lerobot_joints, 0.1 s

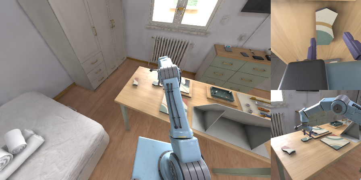R joints -19 61 -22 58 0 77 66, 725 110 54, 0 0 -100, -100 -1 0, 60. Torso joints 534. Base. Camera 17 201 659, 65 14 -75, 21 -98 0
{"j1.pos": -18.9, "j2.pos": 60.9, "j3.pos": -22.4, "j4.pos": 57.8, "j5.pos": 0.0, "j6.pos": 76.6, "j7.pos": 66.0, "grip.pos": 84, "t1.pos": 534.4, "forward.pos": 0.0, "left.pos": 0.0, "turn_left.pos": 0.0}

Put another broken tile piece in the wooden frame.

{"j1.pos": -18.5, "j2.pos": 62.0, "j3.pos": -22.2, "j4.pos": 57.5, "j5.pos": 0.5, "j6.pos": 75.8, "j7.pos": 66.3, "grip.pos": 84, "t1.pos": 534.3, "forward.pos": 0.1, "left.pos": 0.2, "turn_left.pos": 0.0}
